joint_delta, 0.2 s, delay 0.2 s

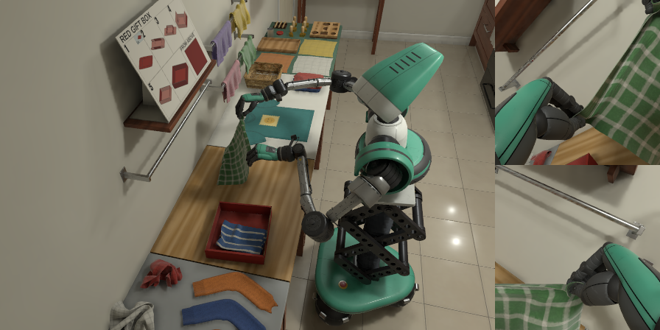R joints 80 53 -67 98 57 -31 40, 656 -122 292, 43 42 -80, 81 22 55, 0, tips 13 43 124, 22 48 125, 3 51 127, -12 46 122, -28 49 109. L joints 54 38 -63 123 -14 -82 73, 559 81 218, 66 5 -75, -75 -7 -66, 0, tips 15 -45 123, 23 -52 126, 6 -51 126, -12 -47 122, -28 -49 109. Torso joints 257. Base. Camera 209 1222 1303, 22 -70 -68, -97 -26 -6

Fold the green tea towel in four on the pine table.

R505525485529509493443500t508542473i496476487m502485491l500500500 L468514484524468482515500t506461474i494527486m499514492r500499500l500500500
